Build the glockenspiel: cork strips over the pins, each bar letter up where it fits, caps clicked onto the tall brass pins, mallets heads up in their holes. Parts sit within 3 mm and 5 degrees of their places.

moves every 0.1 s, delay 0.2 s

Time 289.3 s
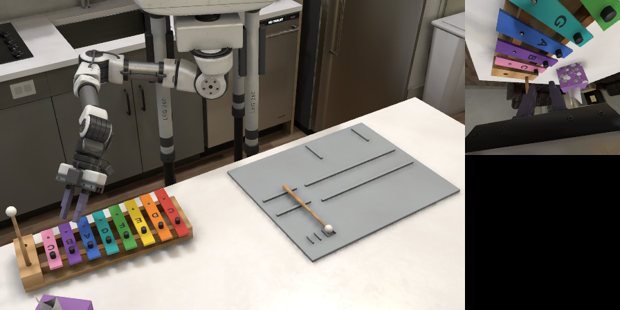C535 R402721500477572435594500467026e394680626

R559503512512490497500
R559503513512490497500
R559503513512491498500
R558503513512492498506
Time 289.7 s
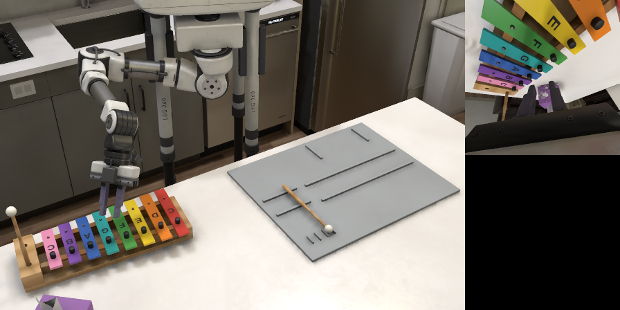C535 R425722505488583445598500479026e396674619

R558503513512491499500
R558502513512491499511
R558502513512491499500
R557502513512491500505
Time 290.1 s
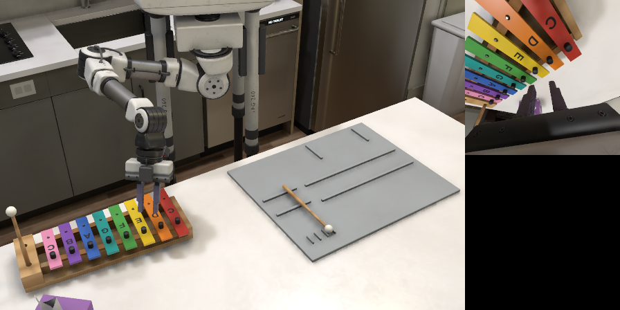C535 R449723510496591459600501491032e400669608

R557502514512491500500
R557502514512491500504
R557502513511491501500
R557502513511491501504
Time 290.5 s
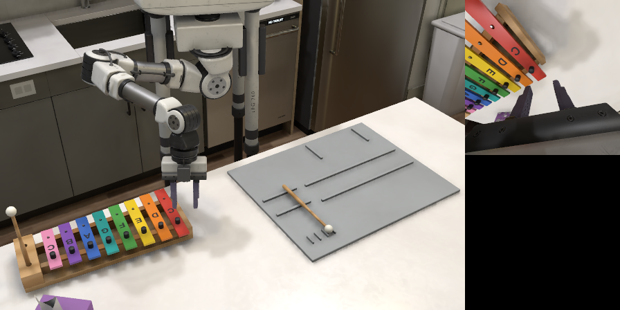C535 R472724516500597474600501504042e407665593

R557502513511491501500
R556502514512491502500
R556501514512491503500
R556501514511491503500
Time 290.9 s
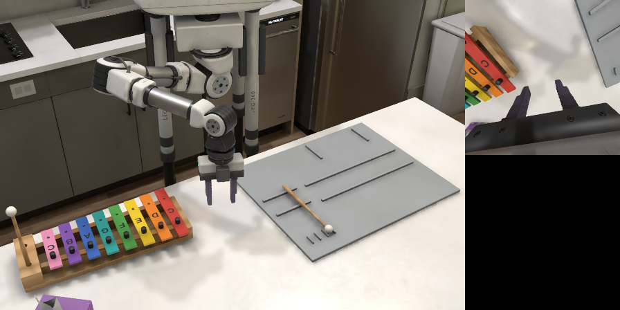C535 R495725521501599490599501517050e419663577

R556501513511491503500
R555501513511491504500
R555501513511491504500
R553501513510492504500
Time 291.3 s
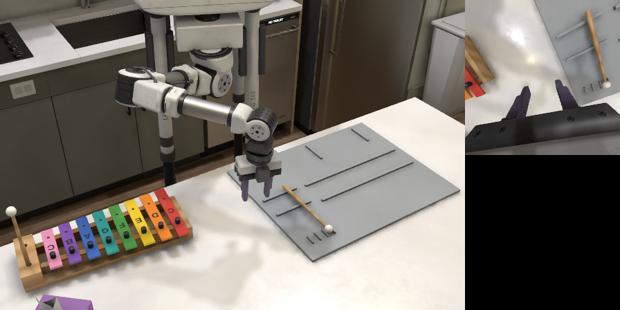C535 R517726527497600506595501530050e437664561

R548501512509492503500
R543500511508493503500e548506485
R537501509507494502500e544505489
R532500508506495502500e537504493
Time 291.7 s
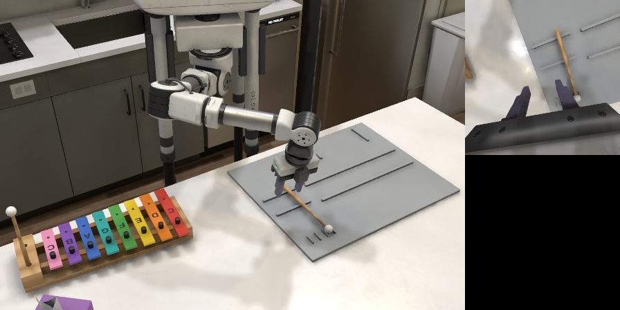C535 R539726532489598520591502541050e459666550

R525500506505496502500
R519500505504497501500
R514500503503498501500
R508500502
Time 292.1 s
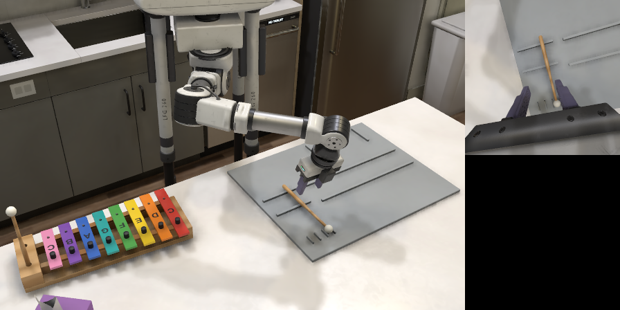C535 R552726535484595527588501548050e475668546

R504500501
hold
hold
R498506503502500501496
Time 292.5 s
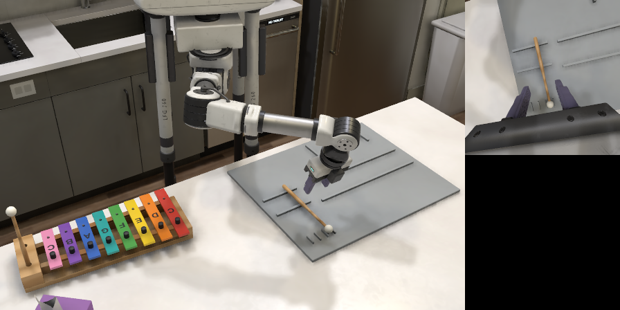C535 R556726536483594530587500550050e480670546

R496512507505500503488
R493521512509500505500
R491526514512500507481e506517496
R490529516513500507500e508511497
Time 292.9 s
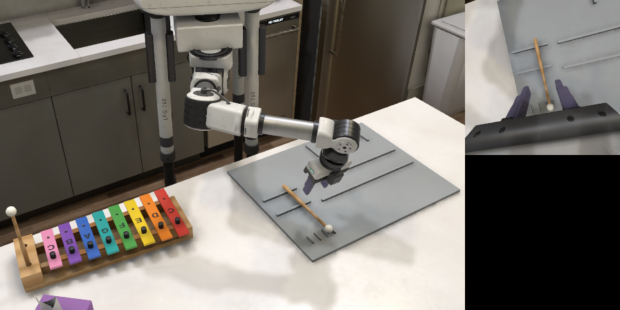C535 R555728538481593533587500550050e480671545

R491528516512500507495e509509498
R491526516510500506500e506514497
R491525515508500505500e502517497
R491522514505500503500e496513498
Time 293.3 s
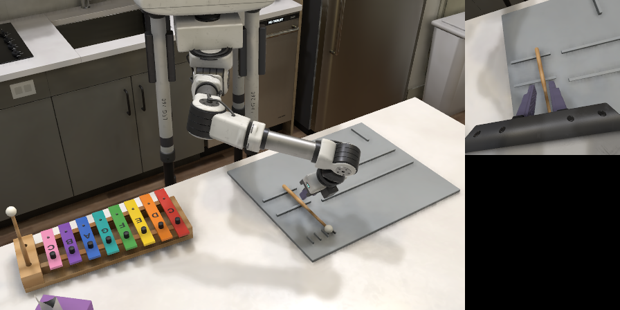C535 R552739544473584547587500550026e483676544

R492519513503500501500e496510498
R494514510
R496511507500500500500
R497508505
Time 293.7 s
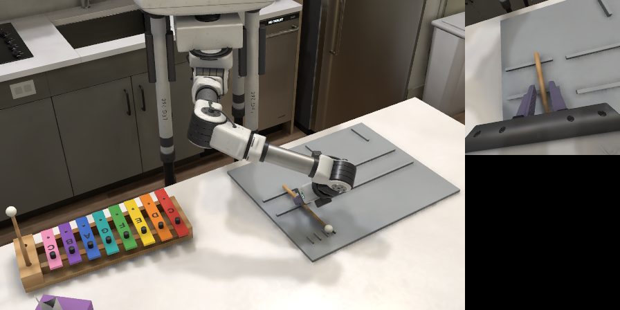C535 R548748550469578554587500550026e482682543

R498505503
R499503501
hold
R500502500500500500474
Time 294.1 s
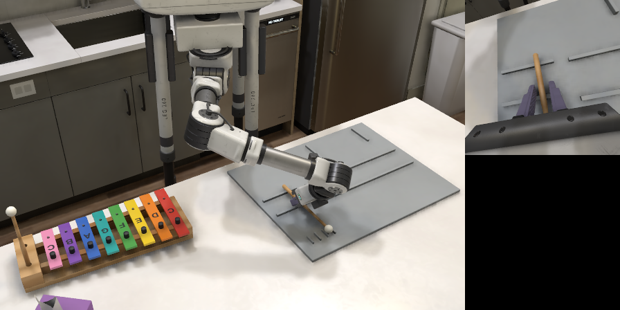C535 R547751552469578554587500550026e481683543

hold
hold
hold
hold
hold
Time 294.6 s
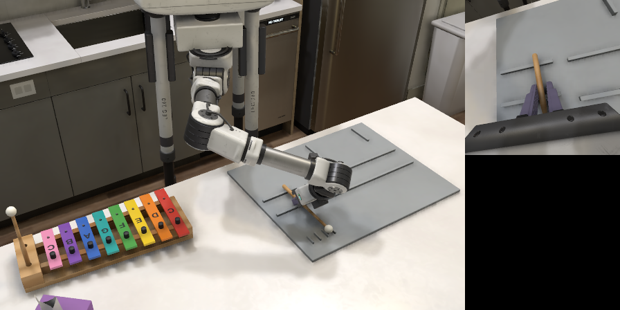C535 R547751552469578554587499550012e481683543

R499501500
R499494500
R499485500
R500479500
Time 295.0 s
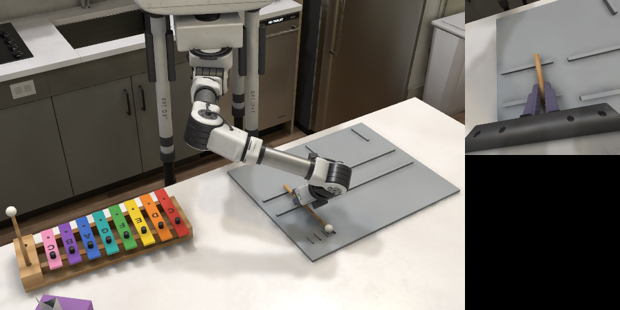C535 R547751552469578554587499550010e480683543

R500479500
R500484500
R500489499
R500495500
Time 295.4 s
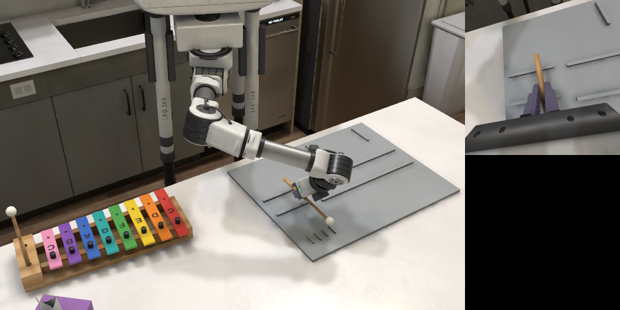C535 R547743552469578554587500550010e480680543

hold
hold
hold
R494497498498501499500
R486494495495503498500
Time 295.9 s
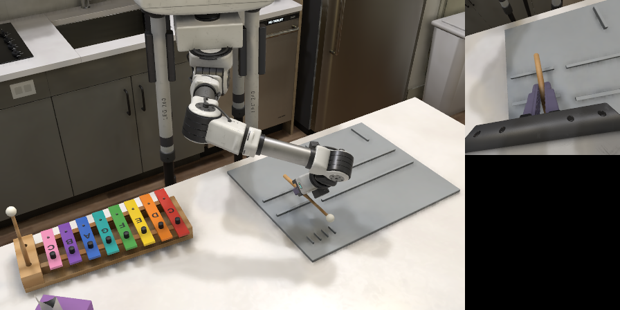C535 R547742552469578554587500550010e479679544

R476490491492506496500e465480508
R468487489489507495500
R460484487487509494500
R456482485485509494500
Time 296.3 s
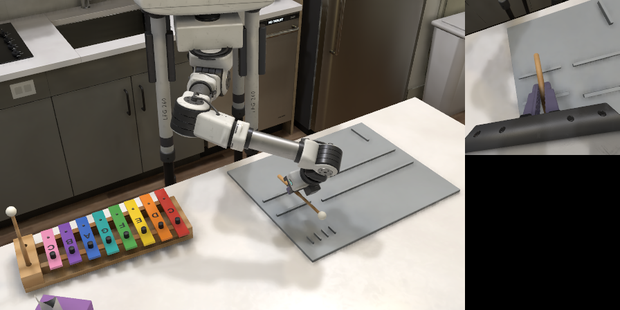C535 R540739550475583549589500545010e472675545

R453483484485510495500
R452484483484510496500e441492529
R451486483484511496500e442496533
R450487482484510496500e446497536
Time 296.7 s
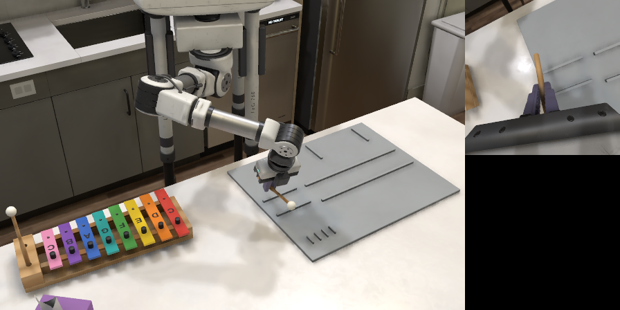C535 R522732544487594533594501533010e449665554

R449487482484510497500e449505537
R449487482484511498500e453509538
R448488482484511498500e458504542
R448488482484511498500
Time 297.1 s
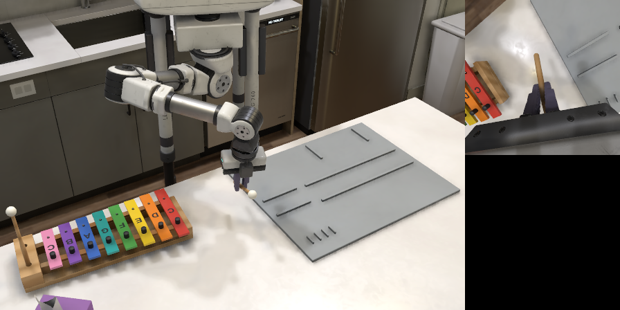C535 R502726536496599512598502518010e427664568

R447488482484511498500
R447489482484511499500
R446490482484511500500
R445491482485511501500
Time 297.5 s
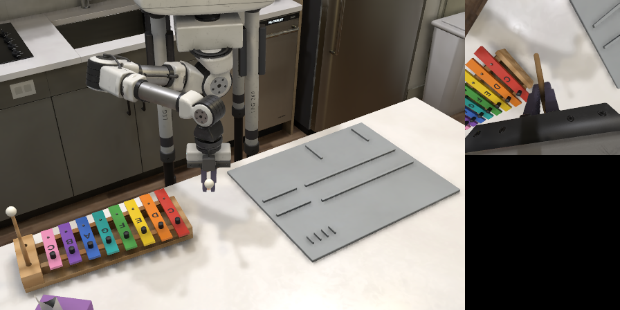C535 R481721529499599490600501502010e411666586

R444492482485511501500
R443493482485511502500
R443494482485511503500
R443495482486512504500
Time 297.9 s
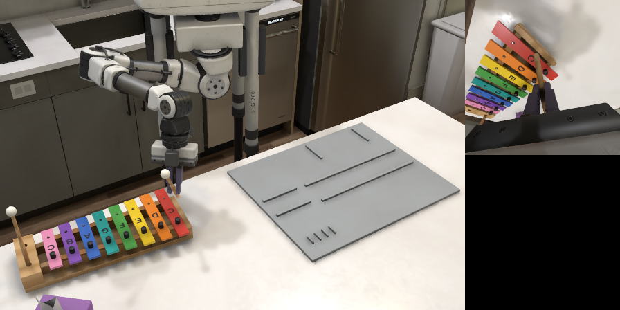C535 R459718522495595469599500486010e402667604

R443496482486512504500
R442496483486512504500
R442496483487511504500
R442496483488511504500
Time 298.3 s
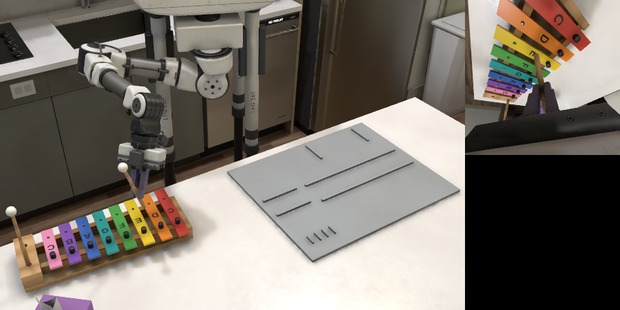C535 R436716514484587453595501470010e397670617

R442496484489512504500
R442497484490512504500e498504509
R442497485491512505500e499501505
R443497485492512505500
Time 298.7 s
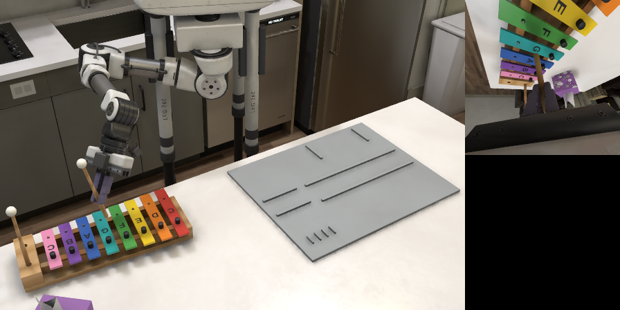C535 R412714508472577443589499455010e395674624

R443498486493512505500
R445499486494511504500
R448499487495510504500
R454499488495509504500
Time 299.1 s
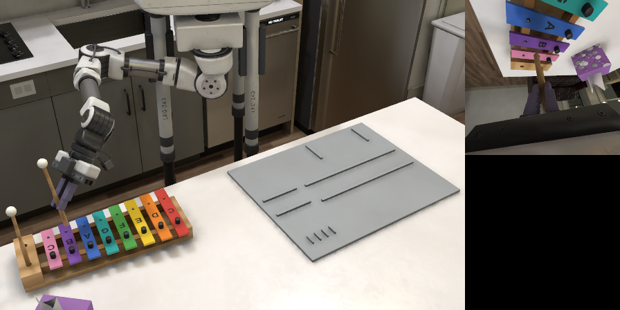C535 R389714502458569441581499441010e395675624

R461501490496508503500
R469505491496507502500
R478510494498505502500
R488514496499503502500
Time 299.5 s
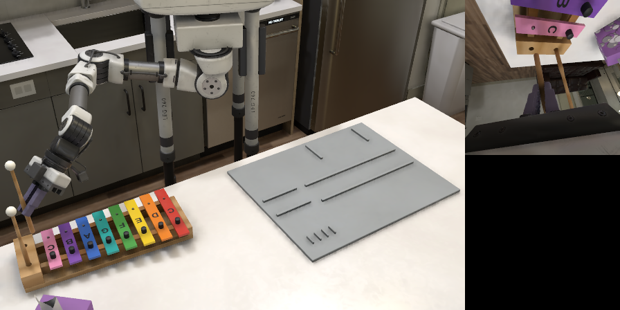C535 R371714497448564443573498431010e395677621

R495512498
R498509500
R499504500
hold
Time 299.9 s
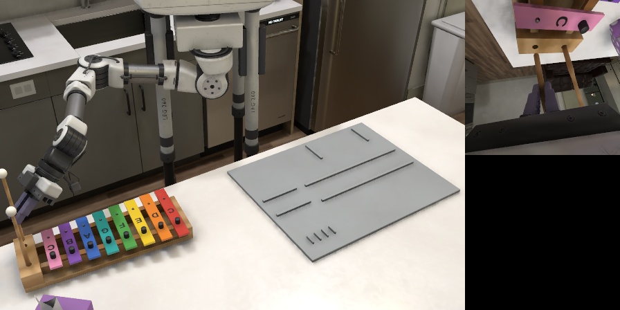C535 R366719496444562444570499429010e395681618

R500500500
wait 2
R500501500
R501503499
R501506499500500499500
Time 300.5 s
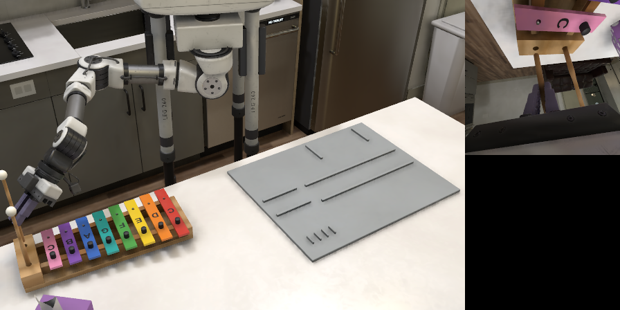C535 R366719496444562444570499429010e395681619

R501507499
R500506499
R500506500e499507499
R500506500
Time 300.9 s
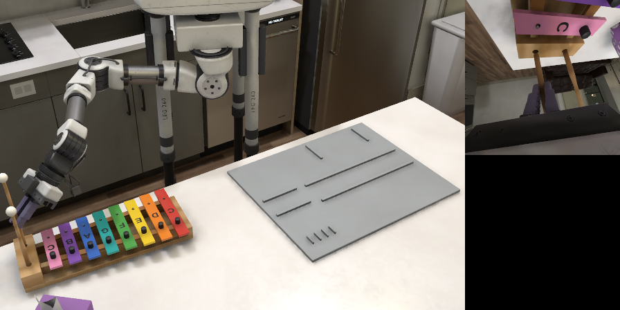C535 R366722495445562444570498429010e395682618

R500507500
R500506500
R500506500
R500506500
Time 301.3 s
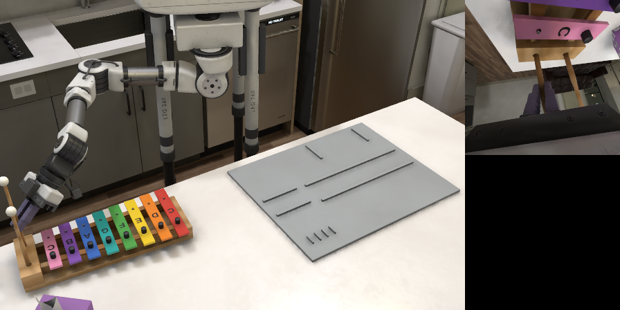C535 R366724495445562444570498429010e394684618

R500506500
R500506500
R500506500
R500506500
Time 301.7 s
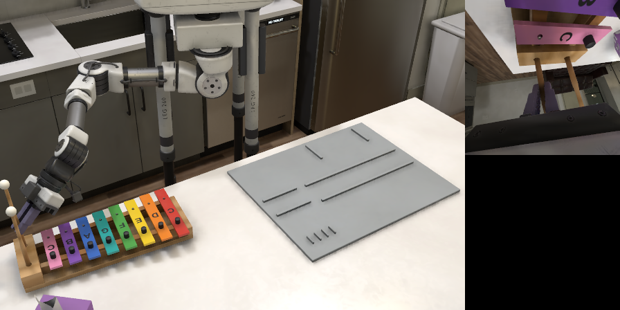C535 R366726495445562444570498429010e394686618

R500506500
R500506500
R500506500
R500506500
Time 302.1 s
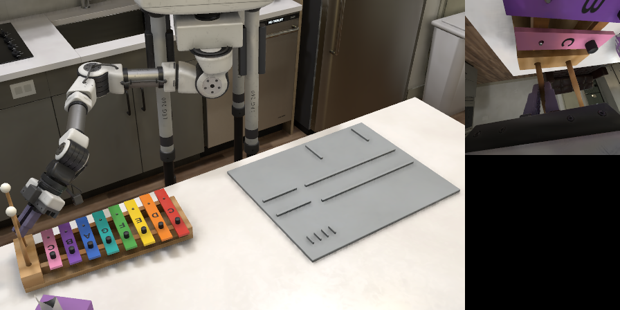C535 R366729495445562444570498429010e394687618

R500506500
R500507500
R500507500
R500505500
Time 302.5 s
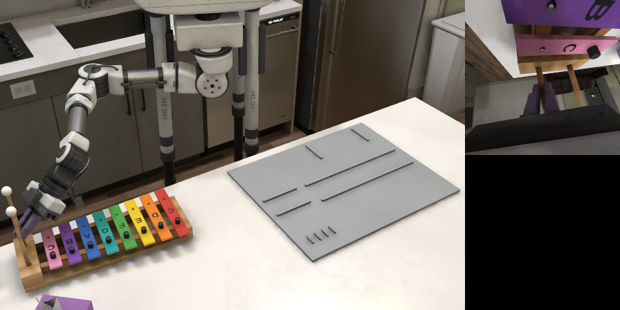C535 R366731495445562444570498429010e394688618

R500503500
R500502500501500500510
R500502500501500500503
hold
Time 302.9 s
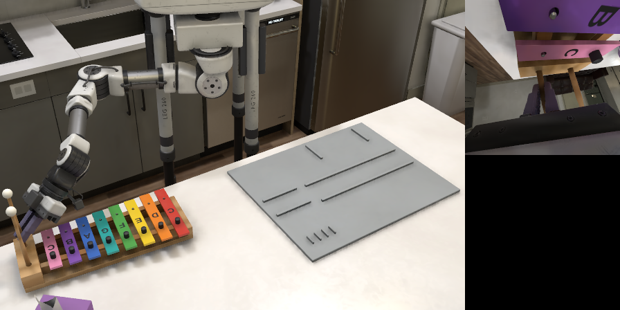C535 R366733495445562444570498429010e394689618

hold
hold
hold
hold
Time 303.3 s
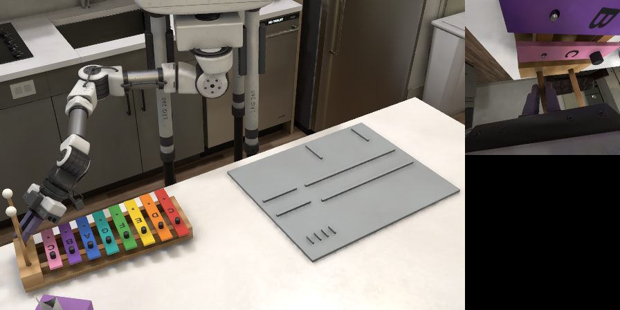C535 R366733495445563445570499429013e394689618

hold
R500500500500500500513
hold
hold
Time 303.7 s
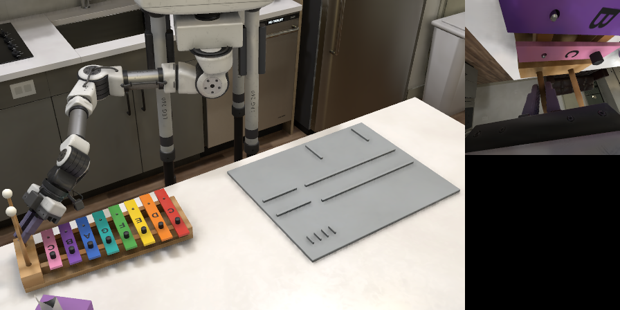C535 R366733495445563445570499429013e394689617

hold
R503497503
R508492507
R514484514
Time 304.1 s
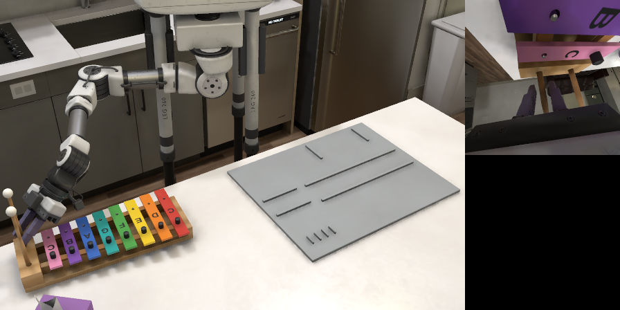C535 R366733495445563445570499429026e394689617

R520477520
R525470526500500500506
R527464528
R526462528500500500522e502479524
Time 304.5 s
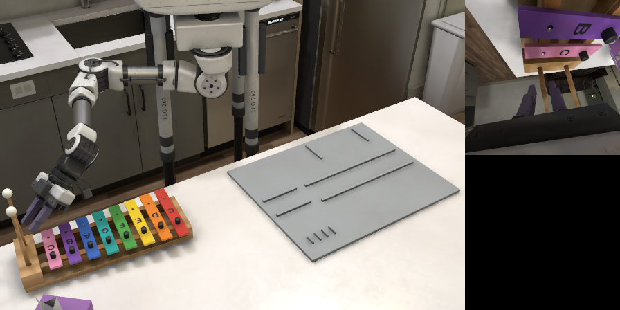C535 R373726502445562445570499429026e394685622

R523462525
R519466521500500499519
R515468517
R512474514500500500507
